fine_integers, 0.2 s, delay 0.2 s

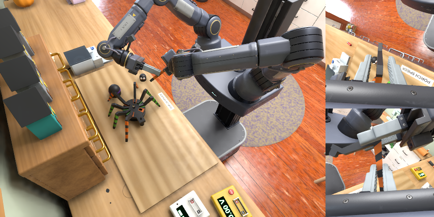R 462 -37 210, -65 71 -28, 50 67 55, 10. L 400 -33 224, -26 -70 -67, -28 72 -64, 30. Base. Camera 769 497 821, -31 -49 -82, -85 53 0
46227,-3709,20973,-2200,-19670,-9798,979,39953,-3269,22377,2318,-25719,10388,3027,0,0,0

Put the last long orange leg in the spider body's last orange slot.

46234,-3715,20975,-2174,-19669,-9834,8,39981,-3297,22339,2320,-25718,10395,27,-20,-9,-4
